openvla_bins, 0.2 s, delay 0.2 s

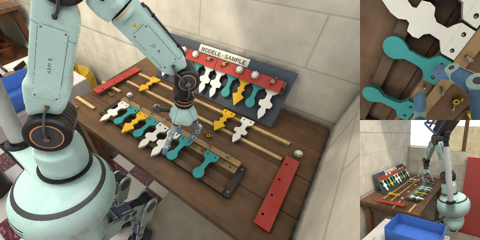R 8 59 770, -3 74 67, 62 -51 59, 85, tips 0 -95 140, 24 14 146, -24 14 146. Base. Camera 676, -2 -70 -71

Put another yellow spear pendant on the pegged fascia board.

163 107 148 128 127 127 153 128 128 128 128 128 128 128 128 128 128 128 128
